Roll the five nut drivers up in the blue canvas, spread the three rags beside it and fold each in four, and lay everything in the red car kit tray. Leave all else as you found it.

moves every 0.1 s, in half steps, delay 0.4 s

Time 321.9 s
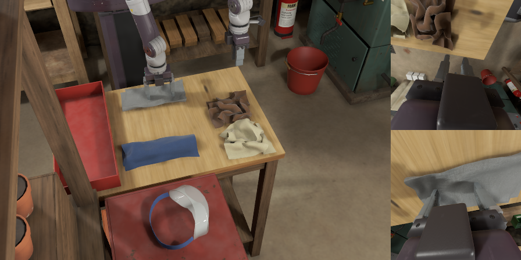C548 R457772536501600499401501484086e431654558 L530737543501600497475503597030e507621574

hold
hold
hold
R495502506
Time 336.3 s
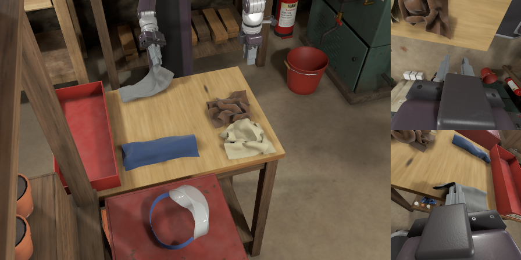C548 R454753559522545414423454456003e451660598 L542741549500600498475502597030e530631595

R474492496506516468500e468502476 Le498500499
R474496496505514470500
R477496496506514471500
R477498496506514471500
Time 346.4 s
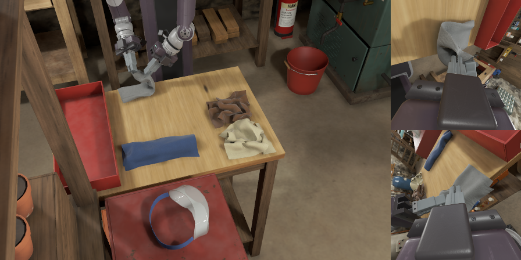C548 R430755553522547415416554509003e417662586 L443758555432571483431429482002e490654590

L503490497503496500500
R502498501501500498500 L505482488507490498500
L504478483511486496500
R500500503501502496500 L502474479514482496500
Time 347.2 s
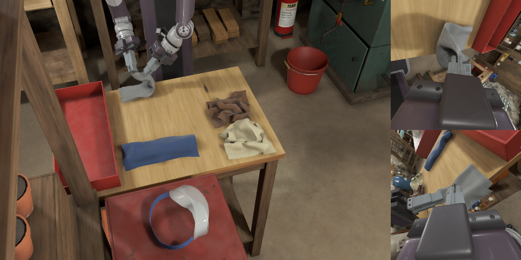C548 R430755553522548415417555509003e416661586 L443755552434573482432432473002e490651591

R497502503502504494500 L498492477514474496500
R496502502504504495500 L492496478514472496500
R493502502504504495500 L488496477512470495500
R492504504504504493500 L487498476514468493500
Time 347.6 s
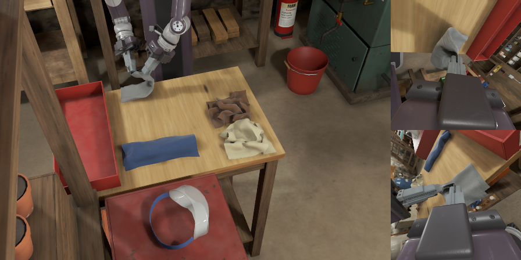C548 R429756553522548415419557511003e416661586 L443751546440578480436439454002e489647591

R492506504505506491500 L485498474514468493500
R492506504506506492500 L484498476511466493500
R490508505508506491500 L482498475510466495500
R489510507509506489500 L481498476508468496500
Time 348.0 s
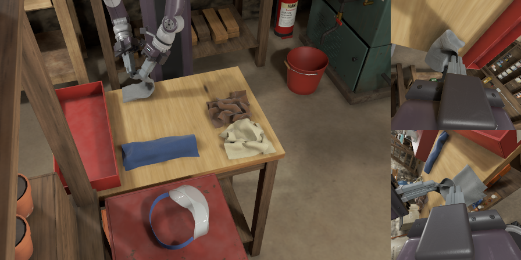C548 R428756552522548415422560515003e415662585 L441751541447582478445447435002e485646591

R488512508509508489500 L479502475507468498500
R485516508510510488500 L477506475507466498500
R485520508512510486500 L474514475507466498500
R484522510512510486500 L474520475505466497500
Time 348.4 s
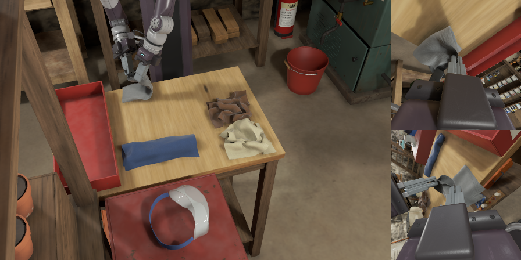C548 R426758551522549416427566519003e412662585 L437752537456587476460458419002e480649592

R484522510512510486500 L475524477504468498500
R484524510514508486500 L477524478503472500500
R485524511514508486500 L477524481503474503500
R487524512513508488500 L479522482503474503500
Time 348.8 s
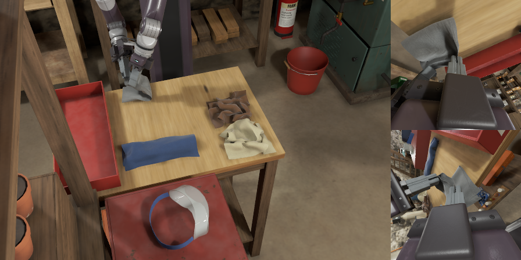C548 R423761550521550416436572527003e409664585 L431756534464590475480466408003e475655593

R490522512512508489500 L483518483500478503500
R493518515511506491500 L489514485499484502500
R497510516 L495506488496490502500
hold
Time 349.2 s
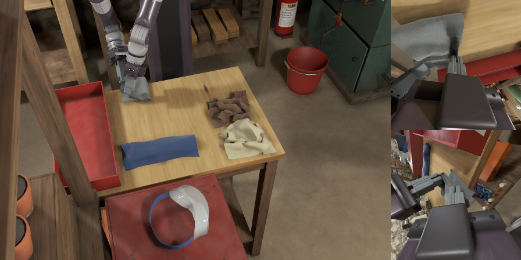C548 R419765549521553418446576536003e405667584 L426763531470592475498473404003e471668595

hold
L502492491494498500500
hold
hold
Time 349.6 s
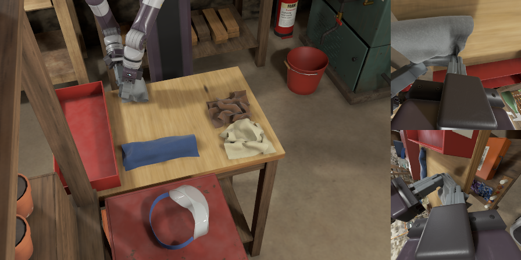C548 R417768548520555419451577540003e403669584 L423767530472593475507476403003e471679597

L500494494
L497496497492498501500
L496496499
L496494499492498501510
L498496496492498501507
L500496494493498499512
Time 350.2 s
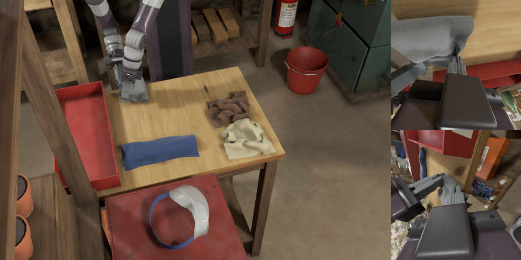C548 R417768548520555419451577540003e403669584 L423767530472593475507476403003e470679597

R502498504 L503500497494498498500
L504498493493500499500
L507496482488500498500
L510494472483500496500
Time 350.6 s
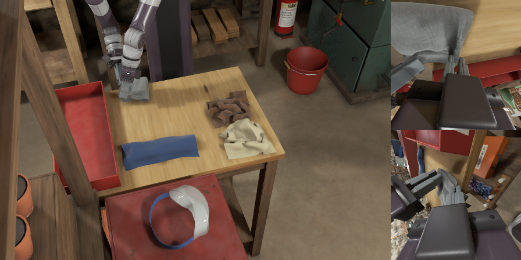C548 R418769550521556420451577541003e402669584 L422766530472591471508472404013e469676597

L511494468481500497500
L512490471483502499504
L513474482487508500500
L515456497490514499500
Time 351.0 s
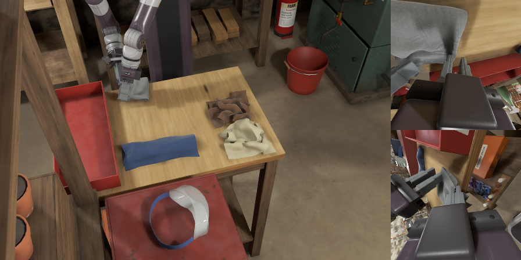C548 R418769550521557420451577542003e402668585 L423766528473590465508466406020e469677597

L522444505490520497500
L526440509491526492500
L527440512491528489500
L527448515493528486504
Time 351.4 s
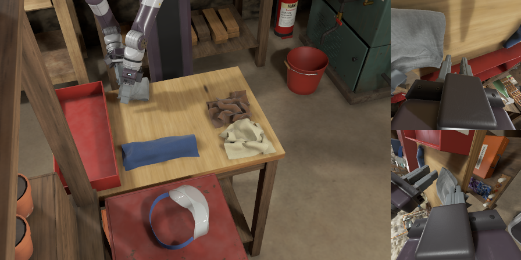C548 R418769550521557420451577542003e402668585 L425764521473586456505455411024e470676597

L526454519496528486500
L526456525496530486500
L525458526495530488500
L523464525496528489500
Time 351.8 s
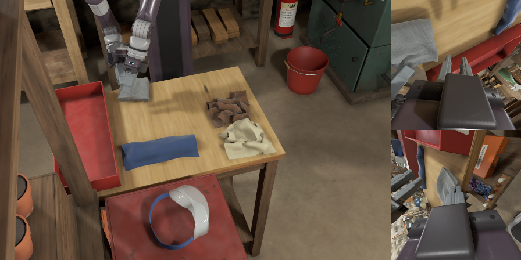C548 R418769550521556420451577541003e402668585 L429752523469584454487449415024e472658595

L519472521498522490500
L514482517501516493500
L508490512501510496500
hold
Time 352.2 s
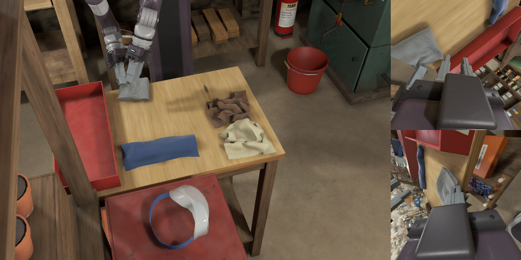C548 R418769550521556420451577541003e402668585 L434743527469585457465448422028e475645595

hold
hold
R503498505500500500510
R505498510502500501513
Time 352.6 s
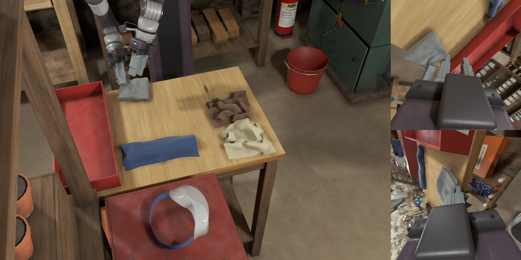C548 R418769550521557420451577542003e402668585 L437739530468586460452449428028e477640596

R504498514503500500500
R503498515503498500503
R498496521
R495494527503500503503
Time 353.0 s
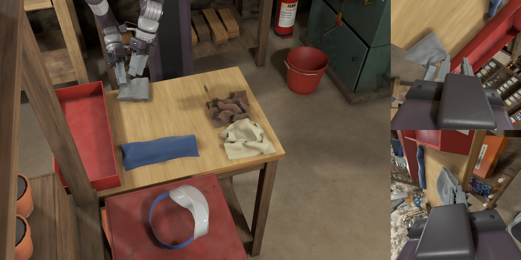C548 R418769550521557420451577542013e402668585 L437739530468586461452450428028e477640596

R494492532504500501500
R494490535504500501500
R493488533506498505500
R493484533508494509504
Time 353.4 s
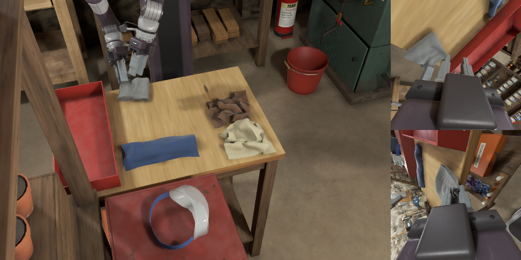C548 R418769554521558421450576543019e401668585 L437739530468586461452450428028e477640596

R495480527510492513500
R496476520511490515500
R499476510511486517500
R502476504510484519500
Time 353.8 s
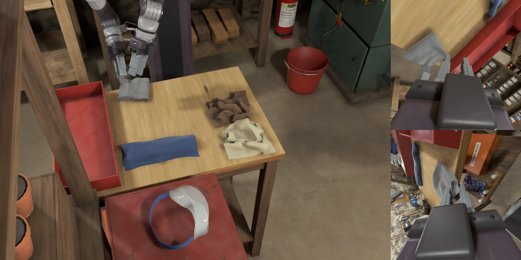C548 R416767560520562424449573545022e398665588 L437739530468586461452450428028e477640596

R504474501510484519500
R506472500510482519503
R504474501509482518500
R504476501507482516500
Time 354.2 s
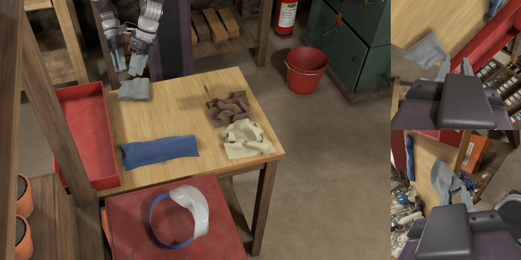C548 R415763565519569431438563546026e397656588 L437739530468586461452450428028e477640596

R504482501507486514500
R504486501505490510500
R504492501
hold
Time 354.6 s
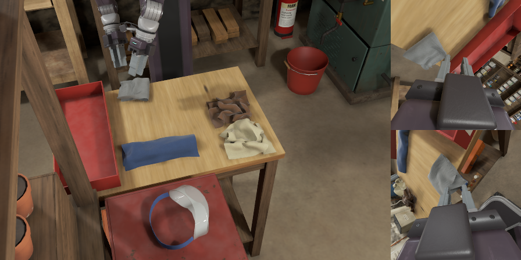C548 R416757564517577438424550542029e402645588 L437739530468586461452450428028e477640596

hold
B501500500
B509498500
B523494500
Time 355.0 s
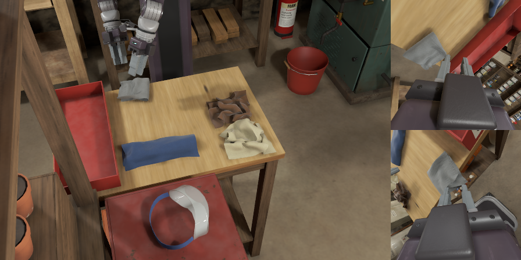C548 R416755564516580442418543537029e405640588 L437739530468586461452450428028e477640596

B536490499
R501504490502500501500 B541489499
B536490500
B524494500
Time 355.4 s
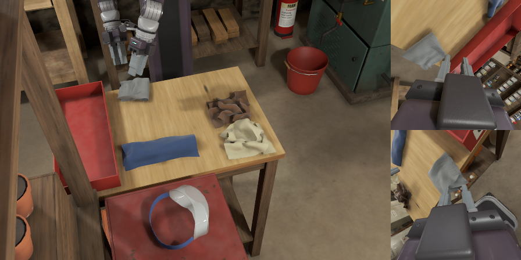C548 R416754563516580442418543537029e405640586 L437738528468586460452449428028e477640595

hold
hold
hold
hold
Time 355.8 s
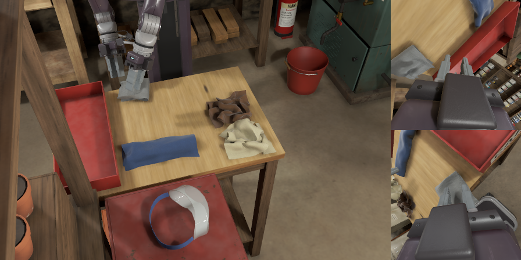C548 R416756543515581443418542538029e405640570 L437740509468587461452450428028e477640579

hold
hold
hold
L500494506499500502500
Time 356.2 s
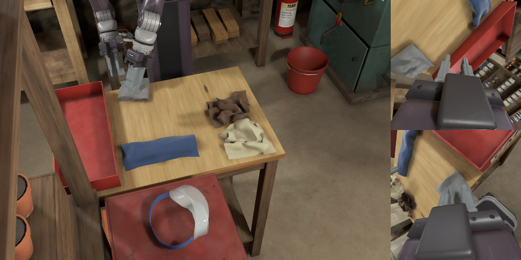C548 R416754546515580442418543537029e405640568 L437738511468586460452449429028e477639577

hold
L502498504
R503498500502498501500 L506498502500502500500
R507494501502494504500 L516498506500506497500
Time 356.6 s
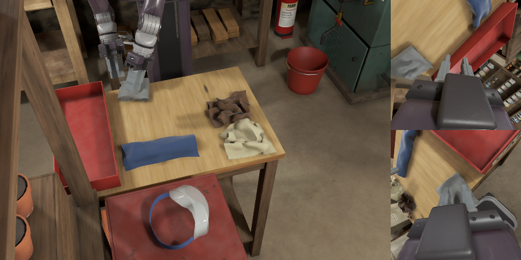C548 R416755544515580442418543537029e405640568 L437739509468586461452450428028e477640576

R512488502501490508500 L525494511498510493500
R515486504502488513500 L534494516498512490500
R517484504504484514500 L540494518499514489500
R519482503506482515500 L545494517498518487500
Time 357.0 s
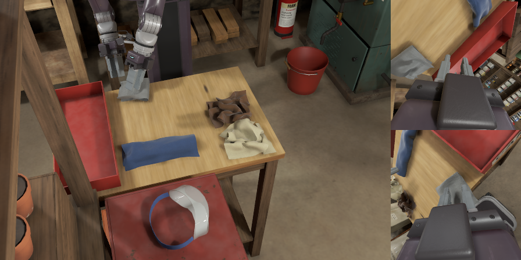C548 R416755544515581443417542537029e405640568 L437739510468586461451449429028e477640576

R521482502506480515500 L549496520499520486500
R524482502507476516500 L551494520499522486500
R527482502507476516500 L554494522497524485500
R527480502506474518500 L559494523497526485500
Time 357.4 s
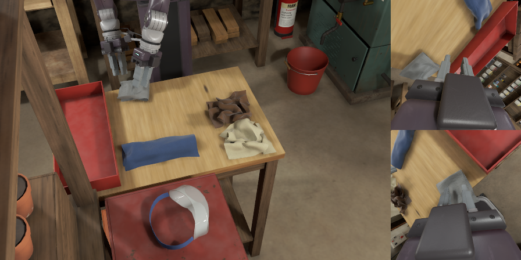C548 R419752545514583446410533529029e410636568 L444738513470588463441452435028e480636577

R527482502507472519500 L559496523500528484500
R529484503509472518500 L560496522500528484500
R530484502508472515500 L560496522500526484500
R530486502508472515500 L557496522500526484500
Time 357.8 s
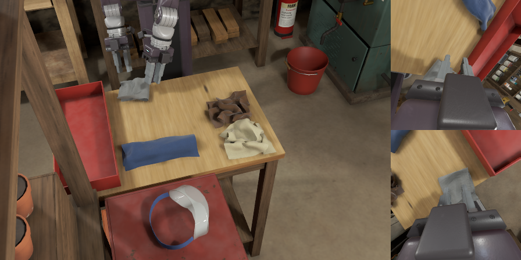C548 R425748545512587453403521514029e417629570 L455737516474590466426459447028e485632577

R531488500508470515500 L557498522500528484500
R530490502507472514500 L553498521499526486500
R528492500508472512500 L551496520500526487500
R528494500508474509500 L550500519500526487500
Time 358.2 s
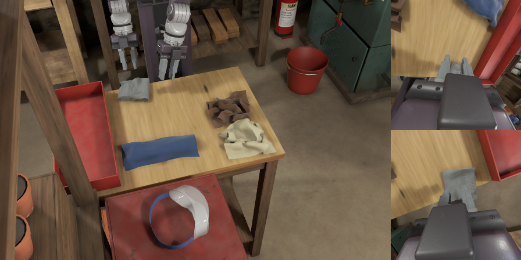C548 R431745545509591460400508494029e424624572 L468736521478593471412468464028e491628578

R528496500508474509500 L548500517500526487503
R530496499509472508500 L547502519502524488500
R531496500509470508500 L547502519502526488500
R531496500509470508500 L548502517502526488500
